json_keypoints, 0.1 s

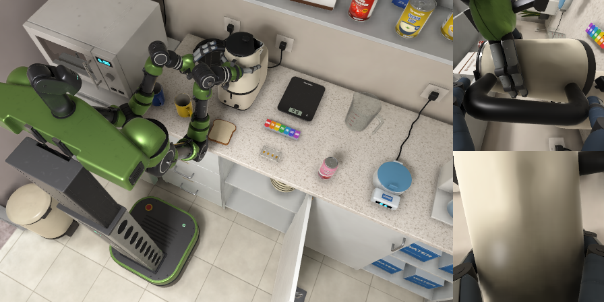R 646 -275 1361, 91 9 -41, -7 100 7, 126, tips 0 -79 143, 12 77 144, -12 78 143. L 604 -180 1350, 59 -80 -8, -5 6 -100, 126, tips 0 96 131, 12 -92 135, -12 -93 134. Camera -250 -678 2430, 41 22 -88, 45 -89 -1
{"right": {"points": [537.3, -286.4, 1410.0, 651.5, -347.7, 1355.7, 640.8, -202.4, 1365.7], "thumb": [0.0, -78.6, 142.8], "index": [11.5, 77.1, 144.2], "middle": [-11.5, 78.4, 143.1]}, "left": {"points": [533.0, -83.8, 1359.2, 600.1, -175.7, 1276.9, 607.6, -184.7, 1422.5], "thumb": [0.0, 96.0, 131.5], "index": [11.5, -91.8, 135.4], "middle": [-11.5, -93.1, 134.3]}}

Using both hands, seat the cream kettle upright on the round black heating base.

{"right": {"points": [556.2, -228.6, 1413.3, 674.6, -281.3, 1360.1, 654.0, -138.5, 1369.3], "thumb": [0.0, -51.2, 151.0], "index": [11.5, 57.6, 150.2], "middle": [-11.5, 59.3, 150.0]}, "left": {"points": [540.5, -28.4, 1361.7, 614.3, -116.6, 1281.0, 620.2, -124.0, 1426.8], "thumb": [0.0, 90.3, 135.4], "index": [11.5, -91.4, 135.2], "middle": [-11.5, -92.0, 134.4]}}
